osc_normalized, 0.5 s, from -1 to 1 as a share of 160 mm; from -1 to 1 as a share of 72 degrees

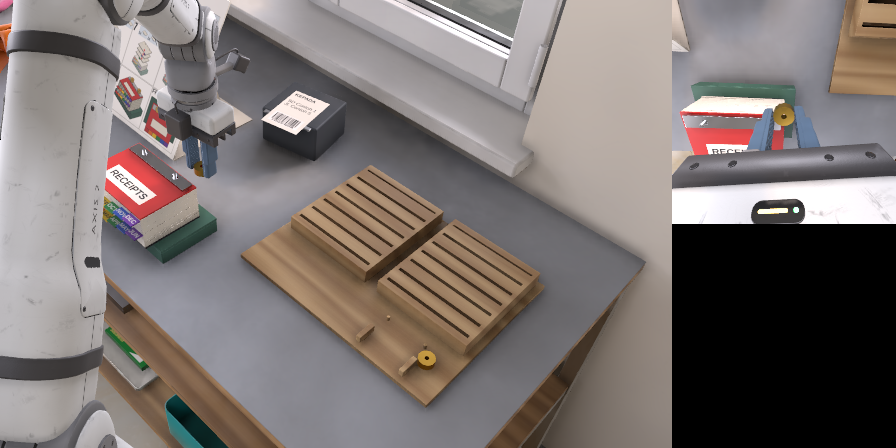R 561 287 133, 1 -1 -100, -4 -100 1, 24. Camera -30 -309 826, 62 36 -70, 56 -83 6

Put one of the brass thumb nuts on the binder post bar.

[-0.043, 0.514, 0.084, -0.003, 0.000, 0.280, 1.00]
